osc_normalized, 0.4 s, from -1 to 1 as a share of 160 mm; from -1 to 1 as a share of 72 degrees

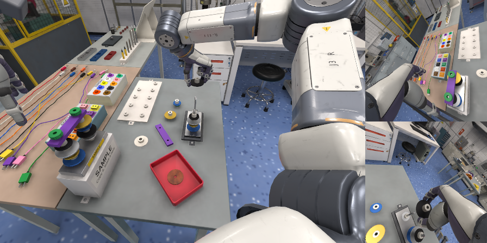R 541 -416 202, 0 -2 -100, -12 -99 2, 48, tips 15 16 124, 24 78 126, 6 79 125, -10 43 56, -22 42 51. L 524 63 328, 0 0 -100, -100 0 0, 96, tips 15 12 123, 21 -106 124, 4 -106 125, -13 -107 122, -28 -104 102. Base. Head -36 45. Camera 116 -48 538, 58 -42 -70, -58 -81 0

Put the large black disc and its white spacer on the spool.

[0.001, 0.001, -0.273, 0.000, 0.000, 0.000, 0.32, -0.005, -0.009, 0.000, 0.000, 0.000, 0.000, 0.000, 0.000, 0.000, 0.000, 0.000, 0.000, 0.000, 0.000, 0.000, 0.000, 0.000, 0.000, 0.000, 0.000, 0.000, -1.00, 0.000, 0.000, 0.000, 0.000, 0.000, 0.000, 0.000, 0.000, 0.000, 0.000, 0.000, 0.000, 0.000, 0.000, 0.000, 0.000, 0.000, 0.000, 0.000, 0.000]
